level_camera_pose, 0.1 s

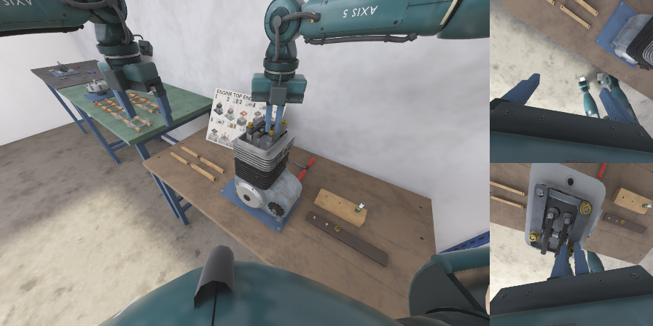R 72 220 375, 0 100 0, 99 0 -10, 11. L -244 196 385, 0 100 0, 94 0 -34, 110. Base. Head -7 43. Camera 582, 0 68 73, 100 0 0
R518555344500600500599500490011 L439549346500600500594500466110 B500500500 E500500

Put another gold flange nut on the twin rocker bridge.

R518556343501600499582499442006 E501500
